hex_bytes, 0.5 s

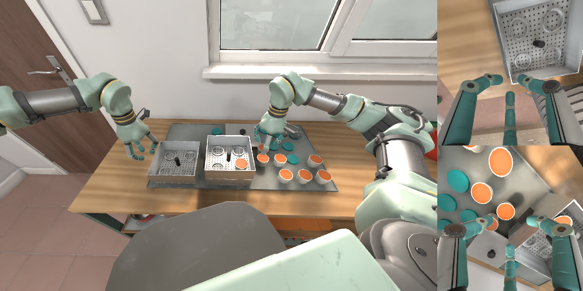R 193 429 411, 0 100 0, -99 0 -14, 67, tips 0 -42 147, 35 20 147, -36 21 147. L -278 417 358, 0 100 0, 96 0 29, 30, tips 0 23 147, 20 -12 147, -20 -11 146. Base. Camera 1296, 0 73 69, 100 0 0

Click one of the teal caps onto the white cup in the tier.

7345D18D77F08113CD878800800800800800800800800800800800800800800800C91800800800800800800800800800800800800
